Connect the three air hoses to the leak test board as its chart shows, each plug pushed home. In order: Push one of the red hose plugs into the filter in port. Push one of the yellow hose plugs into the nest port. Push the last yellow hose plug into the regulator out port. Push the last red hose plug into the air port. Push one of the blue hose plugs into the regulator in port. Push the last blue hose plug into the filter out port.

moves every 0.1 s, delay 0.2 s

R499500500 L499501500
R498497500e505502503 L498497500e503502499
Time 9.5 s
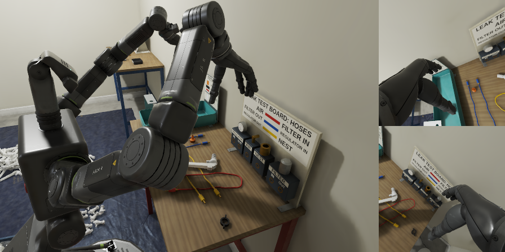C529 R527558403500600500584500555096t515488623i521606624m504606625r487607622l472604602e484560334 L493567507500600500416500445096t515512623i521394624m504394625r487393622l472396602e409563508

R497490499e511503507 L497489499e507501498
R497481499500500499500e514500511 L497480498500500499500e510496495
R497474499e513494515 L497473499e510490491
R498471499e511490519 L498471500e511485487
R499474500e508488517 L499474500e509484487
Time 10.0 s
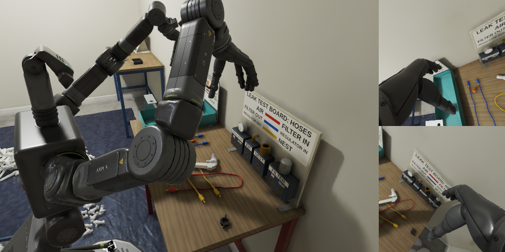C529 R527552403501600500584499555096t515488623i521606624m504606625r487607622l472604602e488560337 L492561506501600500416501445096t515512623i521394624m504394625r487393622l472396602e411563507

R500478501e506488514 L500479500e507485490
R500481501e506488513 L500482501e506486491
R500482501e506490514 L500483501e507487491
R500488501500500501500e506494512 L501488501e508493493
R501495501e505497506 L501496501e508499496
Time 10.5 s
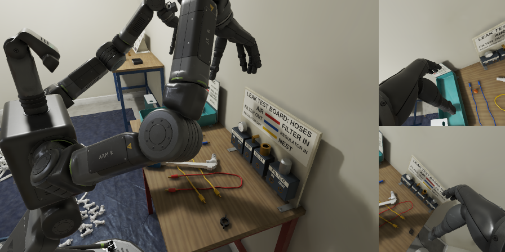C529 R527540403501600500584499555096t515488623i521606624m504606625r487607622l472604602e491555344 L492548507501600500416500445096t515512623i521394624m504394625r487393622l472396602e415555501

R500500501 L500501501500500501500
hold
hold
hold
hold
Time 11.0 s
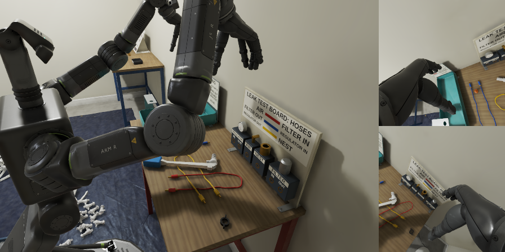C529 R528538403499600500584500554096t515488623i521606624m504606625r487607622l472604602e493553347 L493547507500600500416499445096t515512623i521394624m504394625r487393622l472396602e418554500

B502497494
B505489481
B510479464
B514470448
B516464437
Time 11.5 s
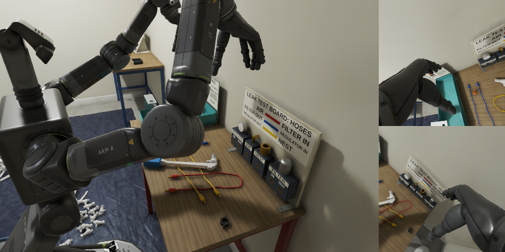C529 R529538398500600500586500552096t515488623i521606624m504606625r487607622l472604602e493553344 L498547503500600499414500448096t515512623i521394624m504394625r487393622l472396602e422554498

B517459430
B517459430
B517462433
B515466442
B512472456
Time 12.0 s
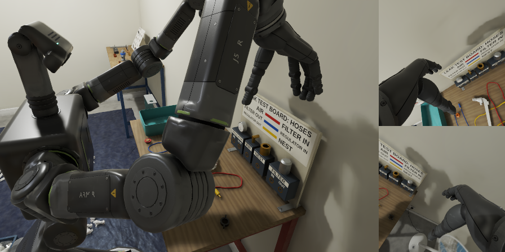C529 R541538356500600500595500532096t515488623i521606624m504606625r487607622l472604602e494553309 L533547464499600500405499468096t515512623i521394624m504394625r487393622l472396602e458554475

B508482472
B503493488
hold
hold
hold
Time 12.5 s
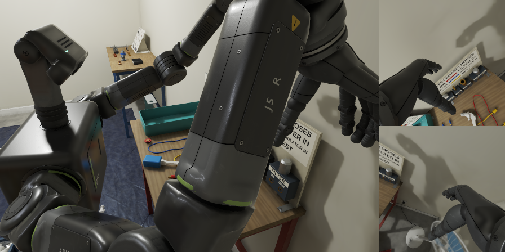C529 R545539323499600502598500519096t515488623i521606624m504606625r487607622l472604602e490553286 L551546432499600501402499480096t515512623i521394624m504394625r487393622l472396602e477554458

hold
hold
hold
hold
hold
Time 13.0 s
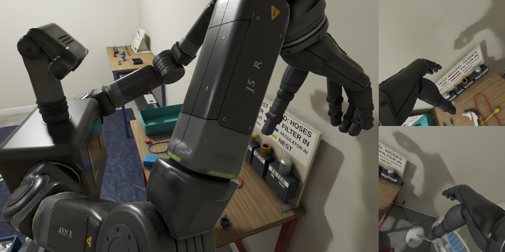C529 R544538328499600500598501519096t515488623i521606624m504606625r487607622l472604602e489553288 L552547437499600500402499481096t515512623i521394624m504394625r487393622l472396602e478554458

hold
hold
hold
R499501499 L498501499i499500500m500508500r500503501
Li497500500m500530494r500525500l501510505
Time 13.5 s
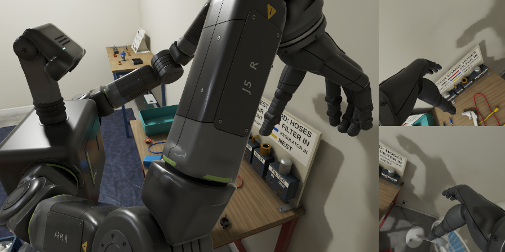C529 R543538327500600500598500519096t515488623i521606624m504606625r487607622l472604602e489553287 L550546436500600500402500481096t515512623i521394624m504394625r487393622l472396602e477554458

Li495500500m501553474r501555484l504540505
Li495500500m502552453r502560458l507563484
Lm502532456r502540445l506553458
Lr501514460l503526456
Lr501502483l501504471
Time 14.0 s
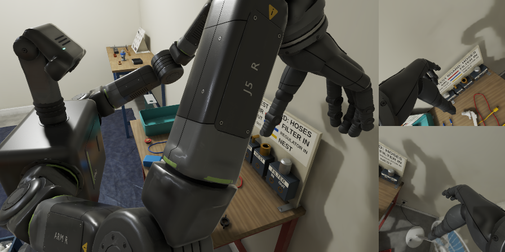C529 R543538327500600500598500519096t515488623i521606624m504606625r487607622l472604602e489553287 L550546436500600500402500481074t515512623i516395624m505452591r489454595l477448600e477554458

L498501500r501500496
Lm500500499
Lr500500499l500500498
R498501501 Lt500498501i500508502
R500506504e501501501 L498503499501503499500t500493502i500513502
R504513508500500501500e500502499 L499506497502508499500t500488501i500516497e500503504
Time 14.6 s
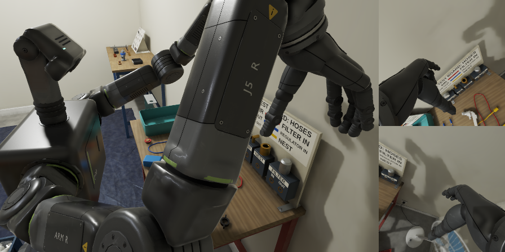C529 R543538327500600500598500519096t515488623i521606624m504606625r487607622l472604602e489553287 L550546436500600500402500481072t515512623i515395624m506456574r490460566l479461561e477554458

R510527515499501503500e501502499 L497516496504516498500t500487501i500512494e498511518
R515539521498502507500e502501502 L493527495507525496500t500490500i500511487e498521530
R519550523497504510500e505500507 L488539496507531495500i501511485e497537537
R520554522496506512500e510503514 L483545498505534494500t500499498i501511489
R520556518498508512500 L477551500500535496500t500495493i501510494
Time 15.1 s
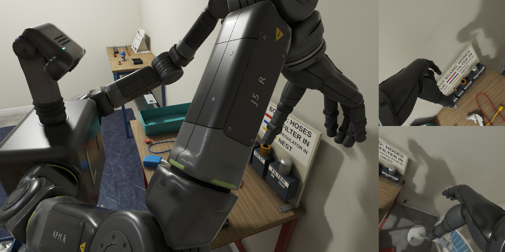C529 R546547332495600499598505518096t515488623i521606624m504606625r487607622l472604602e489554286 L550552435503600506400503500047t515497626i515415619m506456574r490460566l478461560e477558465

R519557514501510513500 L473556501496535498500t500490486i501509499
R518558508505512513500 L470560502493534501500t500489483i501511500
R517559504509513513500 L469561503491532504500t501490487i501505500
R516559499514515513500 L467560503491530508500t501491494i500505500
R515560494518517513500e506534494 L466561503492529510500t501490498i500502500
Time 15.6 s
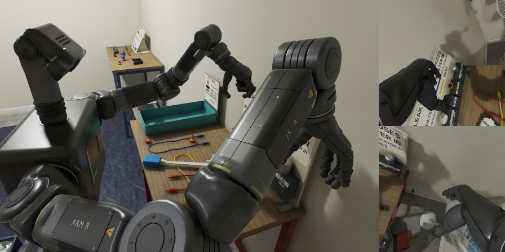C529 R556574341473596500596527504096t515488623i521606624m504606625r487607622l472604602e495560291 L540577434512599501417509555028t515487613i517432608m506456574r490460566l478461560e472585484

R513557489521519512500e502533487 L466560503494527512500t501489499
R510555486521520512500 L466561504494527514500t501492500
R508553483519519511500 L465560504496526516500t500497498i501508496m500500499r500500499l500499499
R507551482515517509500 L466558504497525516500t500503500i500501500m500500501r500499500l501500500
R505542483509512506500 L465559504498523517500t501499500m500500501e490522499
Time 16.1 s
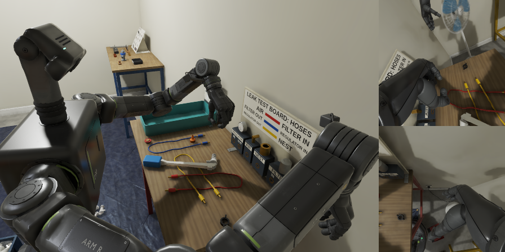C529 R563602339458583537586549488096t515488623i521606624m504606625r487607622l472604602e496576285 L523606435492599487451507587011t517472606i518436608m506456574r490460566l478461560e462608491

R502529487 L464560504499520516500t501492498i501505498m500500499r500500499l500500499e488516503
R500513494501501500500 L464559505500516514500t500499500i500498500m499500500r500501500l500499500e485516504
L463559505501513511500t500499500m499500500l500499500e483520503
L465557504501508508500i499495502m500500501r500500501l500500501
L468555504501504505500
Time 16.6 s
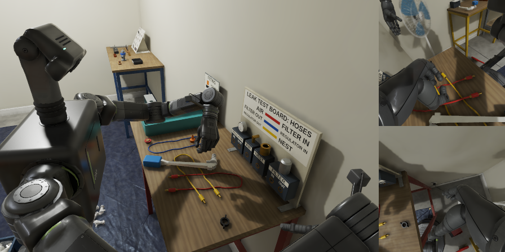C529 R566619333459572556579559482096t515488623i521606624m504606625r487607622l472604602e493587280 L505635437462592492483502599004t518468605i519441606m506457573r490460565l479461559e455619493

L477544503
L486530502
L494516500
hold
hold
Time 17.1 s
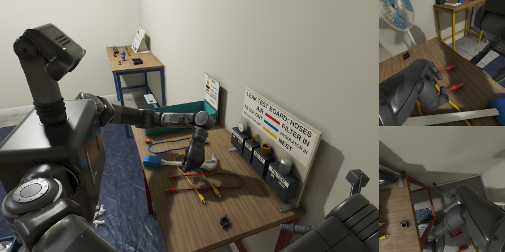C529 R566619334459572556579559482096t515488623i521606624m504606625r487607622l472604602e493587280 L492658439455589496491500600008t518469606i518436608m506457574r490460566l478461560e444629495

L499500500
R498500499
hold
hold
R497501499 L498501500
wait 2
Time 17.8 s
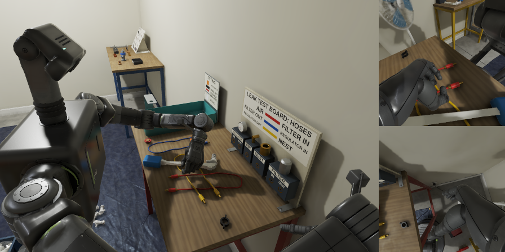C529 R566619333459572555579559482096t515488623i521606624m504606625r487607622l472604602e493587280 L492659440455589496491500600008t518469606i518436608m506457574r490460566l478461560e443629495

hold
L496506499
L492513498
L489521498500501500500
L490525498
L493524499
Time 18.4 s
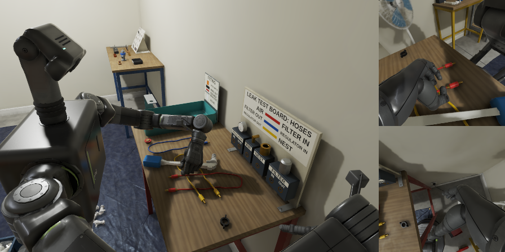C529 R565619333459572556579559482096t515488623i521606624m504606625r487607622l472604602e493587280 L490661439455589496491500600008t518469606i518436608m506457574r490460566l478461560e442630496

L496519499
L498511499
L499505499
Lt500497500i500503500
Lt500495500i501505500
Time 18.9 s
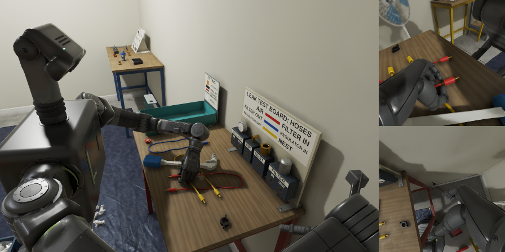C529 R565619333459572555579559482096t515488623i521606624m504606625r487607622l472604602e493587280 L488670439455589496492500600008t518470606i518436608m506457574r490460566l478461560e439633495

hold
Li501505500
Li500505500
Lt499498500i500505500
Lt499498500i500505500
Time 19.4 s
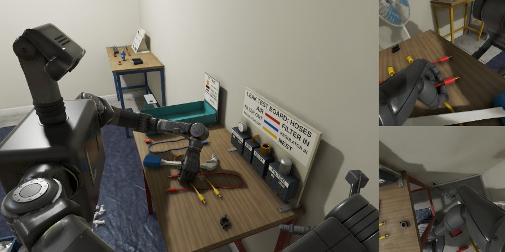C529 R565619333459572555579559482096t515488623i521606624m504606625r487607622l472604602e493587280 L488671439456590496492500600003t518467607i519441608m506457574r490460566l478461560e439633495

Lt500498498i501504498
Lt501489494i503511493m500500497r500499498l501500498
Lt502482489i504517488r500500497
Lt502481488i504518487m500500497l501500497
Lt502482489i504517488m500500497r500500497
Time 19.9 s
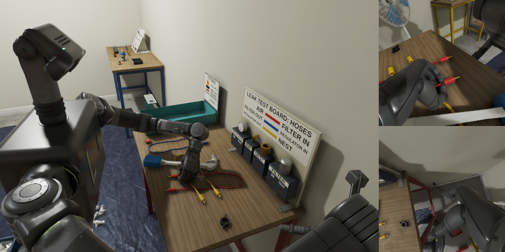C529 R565619333459572556579559482096t515488623i521606624m504606625r487607622l472604602e493587280 L488671439456590496492501600000t518464606i519447607m506457574r490460565l479461560e439633495

Lm500500497r500500497l501500497
R498500500 Lt501485492i503515490m500500497
Lm500500497r500500497l500500498
Lt502485492m500500497l500500498
L498501501t502484491i504516489m500500497r500500497l500500498
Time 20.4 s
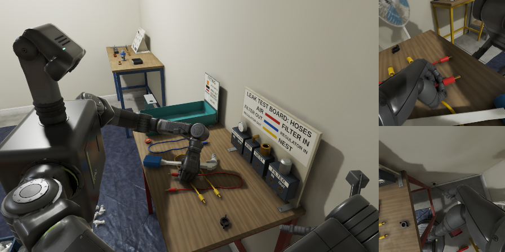C529 R565619333459572556579559482096t515488623i521606624m504606625r487607622l472604602e493587280 L488671438456590496492501600000t519460603i520450606m506457569r490460562l479461556e439633495

L498498501m500500497r500499497l500499498
L498492501i504517488l500499498
L499485501m500499498r500499498l500499498
L499479500t501487493i503514491r500499498
L499475499t501491496i502510494m500499498r500499498l500499498
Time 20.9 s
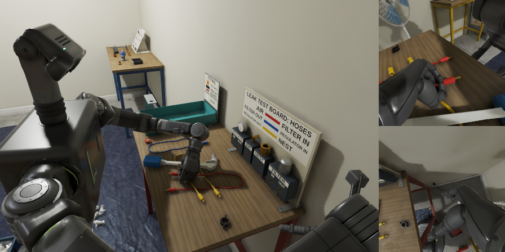C529 R565619333459572556579559482096t515488623i521606624m504606625r487607622l472604602e493587280 L488670439455589496492500600000t518460604i519450607m507457564r490459558l478460553e439633495

L500465499t501493497i502508495m500499499
L502450500500498500500r500499499l500499499
L505438500500493500500r499498499
L508435500500487500500e513475508
L512437501501480501500e511473509
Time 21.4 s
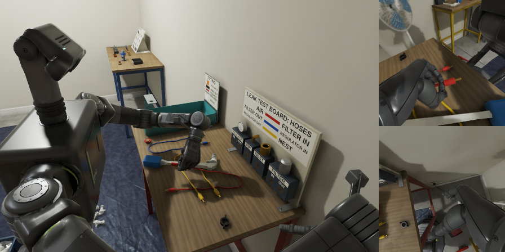C529 R565619333459572556579559482096t515488623i521606624m504606625r487607622l472604602e493587280 L488654439455589496491500600000t518460605i519450607m507455562r490458556l478459550e442628497

L516444500502474501500t501490495i502510493
L517452500503469501500t501488494i503512492
L518460499503466501500t501486493i503513491
L517470498503465502500t502485491i504515489
L517475497503465503500t502483490i504517487
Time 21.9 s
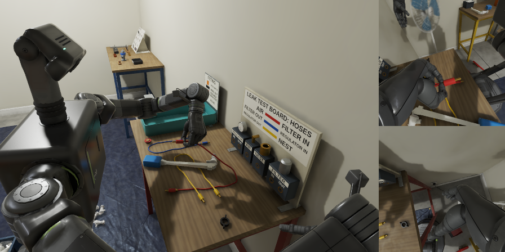C529 R565619333459572556579559482096t515488623i521606624m504606625r487607622l472604602e493587280 L495625439458589483457497590000t518460605i520450607m507455562r489456555l478458550e445616502

L517480497503466504500t502482489i504517486
L517483496503467505500t502484491i504516488
L518486495503467505500t501488494i503513491
L517488495503468505500t501493497i502509495
L517491494503468505500i502509494
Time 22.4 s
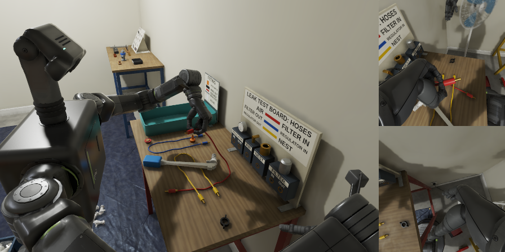C529 R565619333459572555579559482096t515488623i521606624m504606625r487607622l472604602e493587280 L505612437468589466415489552000t518459605i519450607m507455562r489456555l478458550e444609505

L518493494502468505500
L519496493502468506500
L519498492502468506500
L519501491501467507500
L520503490501466507500
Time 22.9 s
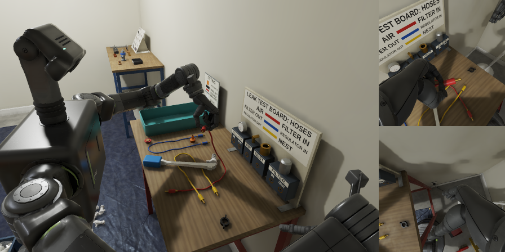C529 R565619333459572555579559482096t515488623i521606624m504606625r487607622l472604602e493587280 L515608435482588456402480500000t518460605i519450608m507455562r489456555l478458550e450603503

L520505490500466508500
L520508489499466508500e526490477
L520511488498466508500e523486479
L520513488498467508500e521481480
L519515488497466508500e521482478
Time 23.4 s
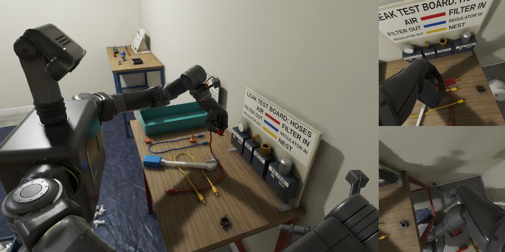C529 R565619333459572555579559482096t515488623i521606624m504606625r487607622l472604602e493587280 L526609430497587450421467448000t518460605i519450608m507455562r489456555l478458550e462599494

L519517488496467508500e519483478
L519519487494466507500e519492475
L518520487493467506500e519502472
L517524487492467506500t501490494i502511492e517511472
L517526487492467505500t501492496i502509494
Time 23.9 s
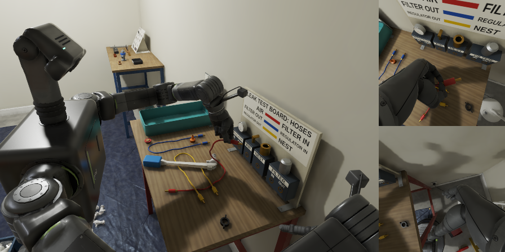C529 R565619333459572556579559482096t515488623i521606624m504606625r487607622l472604602e493587280 L537616424514584448466455418000t518460605i519450608m507455562r489456555l478458550e472591484

L519529486491466503500
L521534483491466501500
L524541481491469500500
L526548481493473499500t501491495i502510493
L527551483495480498500t501489494i502512492
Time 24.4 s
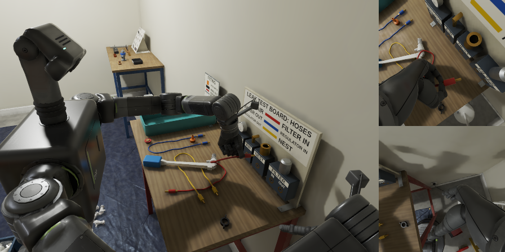C529 R565619333459572556579559482096t515488623i521606624m504606625r487607622l472604602e493587279 L548630417538579451517442420000t518460605i519450608m507455562r489456555l478458550e478598471

L526547488498489498500t502487493i503513490
L522538494499496499500t502485491i503515488
L515526499t502484490i503516487
L507513502t502482488i504518485
L502505502
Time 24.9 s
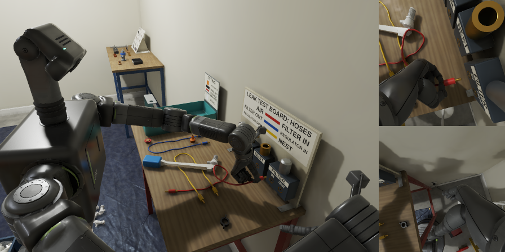C529 R565619333459572556579559482096t515488623i521606624m504606625r487607622l472604602e493587279 L562652410552575459538436433000t518459605i520450608m507455562r489456555l478458550e482608456

Lt502486492i503515489
Lt501491495i502511492m500500499
Lt501493496i502509494
Lm499500500
Lm500500501
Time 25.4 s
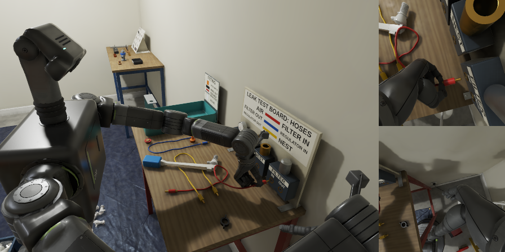C529 R565619333459572556579559482096t515488623i521606624m504606625r487607622l472604602e493587279 L564655410552575458538436433000t518459605i520450608m507455562r489456555l478458550e482609454

Lt501492496
L497500501
hold
L498500501
hold
hold
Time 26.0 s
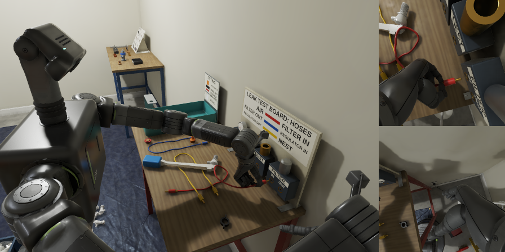C529 R565619333459572556579559482096t515488623i521606624m504606625r487607622l472604602e493587279 L564655410552574458537436433000t518460605i519450608m507455562r489456555l478458550e482609454

L500502501
L502504501
L503504502
L503502503
L504500503
L504500503
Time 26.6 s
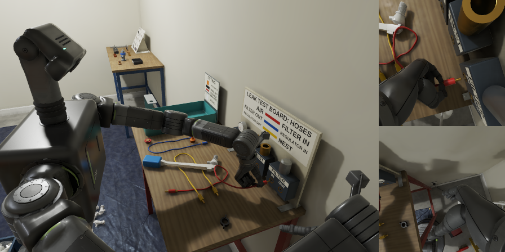C529 R565619333459572556579559482096t515488623i521606624m504606625r487607622l472604602e493587279 L565656411552574458537436433000t518460605i519450608m507455562r489456555l478458550e482609453

L504500502
L503500503
L502500502
L500500502500499499500
L499499501501497498500t501491495i502510493
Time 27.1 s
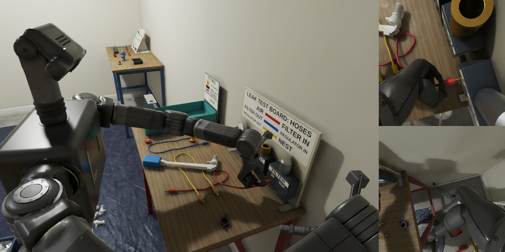C529 R565619333459572556579559482096t515488623i521606624m504606625r487607622l472604602e493587279 L568656412552575458538436433000t518460605i519450608m507455562r489456555l478458550e483608451

L498498502502495497500t501489494i502512492
L499498502503494497500t502487493i503513490
L499498502503494497500t502485492i503515489
L499498502502495497500t502484490i503517487
Lt503482489i504518486
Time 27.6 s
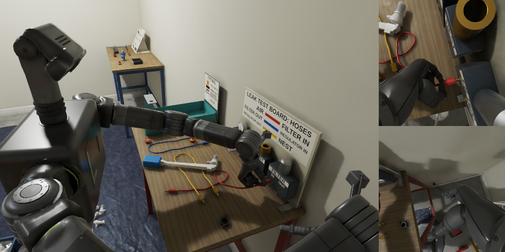C529 R565619333459572556579559482096t515488623i521606624m504606625r487607622l472604602e493587279 L568656412556574463539436433000t518459605i520450608m507455562r489456555l478458550e483608451

Li504518485
L499499502
hold
L500499503500500500500
L502498504500501502500
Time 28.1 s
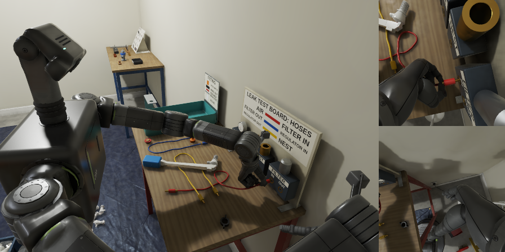C529 R565619333459572556579559482096t515488623i521606624m504606625r487607622l472604602e493587279 L569656412559573466540437434000t517459605i519450608m507455562r489456555l478458550e483608451

L505498505
L506498506
L507500507
L507499508
L507499508
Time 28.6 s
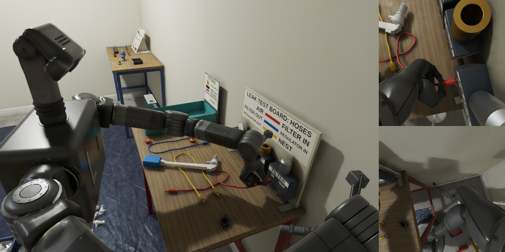C529 R565619333459572556579559482096t515488623i521606624m504606625r487607622l472604602e493587279 L570656413557575465541438433000t516458605i519450608m507455562r489456555l478458550e483607449

hold
hold
hold
hold
L499499503i504518486l500500501
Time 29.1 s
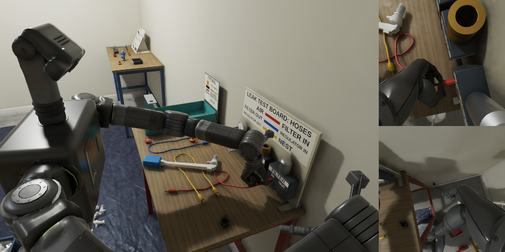C529 R565619333459572556579559482096t515488623i521606624m504606625r487607622l472604602e493587280 L571656413557574466541438433000t516458605i519450608m507455562r489456555l478458550e484606447

L496499500t504489493i503511491m500500502r500502502
L496499500t502501498i500498497m500501507r501504504l501502505
L496498500t502510502i499488500m500501507r500501506l501502508
L493495502t501512502i498486501m500501509r500501509l501502507
L490491504t502513502i498487501r500500508
L488486505499500500500t502509501i499495501m500501504r500501505
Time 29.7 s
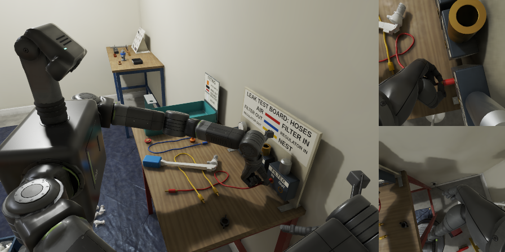C529 R566619333459572556579559482096t515488623i521606624m504606625r487607622l472604602e493587280 L571656413558574466541438434000t516460604i519446606m507456568r490460559l478460555e484607448

L486484505t501502500i500499500m500500502l501500501
L485484504t500498500i500502500e499494512
L483483504500502500500r500500499
L475476507503508501500
L468469510506516502500
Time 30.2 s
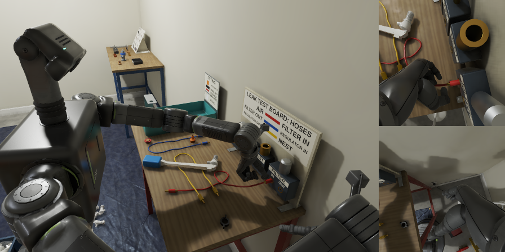C529 R565619333459572556579559482096t515488623i521606624m504606625r487607622l472604602e493587279 L566649415558574465541437434011t518472607i518435608m507457574r490460567l479461559e483606455

L466470511509525503500
L469477511511531503500
L472485510512533502500e493486524
L473489510513533501500
L473494509513532499500
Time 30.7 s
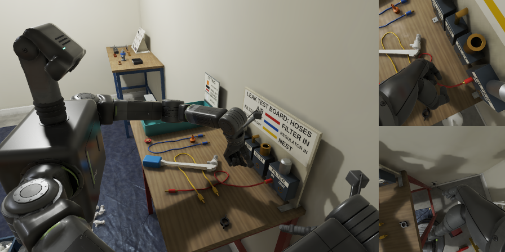C529 R565619333459572556579559482096t515488623i521606624m504606625r487607622l472604602e493587279 L552637418544580459521446418009t518470607i518436608m507456574r490460566l479461559e479602468

L472498508513532497500
L473504507512532494500
L473508508512531492500
L474513507510531490500e477502531
L475517507509531488500
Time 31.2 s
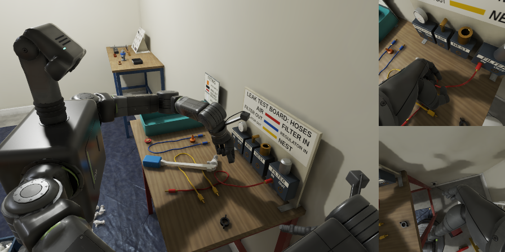C529 R565619333459572556579559482096t515488623i521606624m504606625r487607622l472604602e493587279 L539634423523588459471466411009t518470607i518436608m507456574r490460566l479461559e473598481

L476522507508531486500
L475528506507529486500
L475539505505523487500
L476547505503516490500e469522518
L483543503501508494500
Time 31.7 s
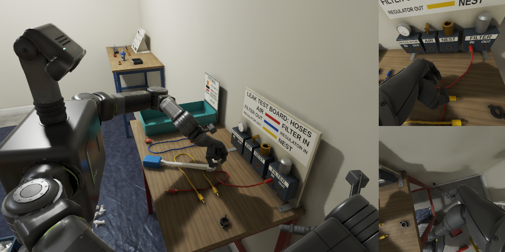C529 R565619333459572556579559482096t515488623i521606624m504606625r487607622l472604602e493587280 L527643426521590462425490435009t518470607i518436608m507456574r490460566l479461559e458602497

L491530501
L497516500
hold
hold
hold
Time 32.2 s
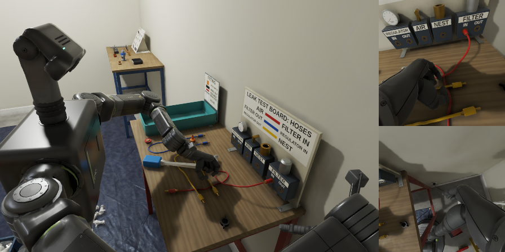C529 R565619333459572555579559482096t515488623i521606624m504606625r487607622l472604602e493587280 L520660427524589461415500447009t518470607i518436608m507456574r490460566l479461559e449610502

hold
L499500499
L500500498
hold
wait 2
L501506497
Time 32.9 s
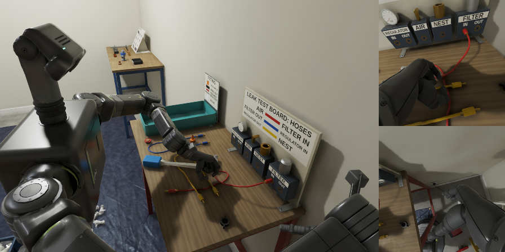C529 R565619333459572556579559482096t515488623i521606624m504606625r487607622l472604602e493587280 L521660427524589461415500447009t518470607i518436608m507456574r490460566l479461559e449610502

L504512494
L506520491
L506524491
L504523494e507510490
L501518497e505506493
